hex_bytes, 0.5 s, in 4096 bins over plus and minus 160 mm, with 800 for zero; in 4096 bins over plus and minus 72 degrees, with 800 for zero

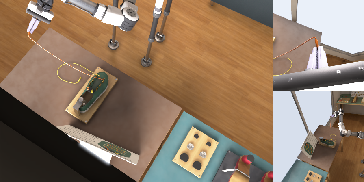R -393 1302 774, -52 63 -58, -83 -52 18, 3. Base. Camera 1699, 7 93 35, 100 -8 0

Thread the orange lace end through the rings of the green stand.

5B93B4D168566E2962FEF800800800
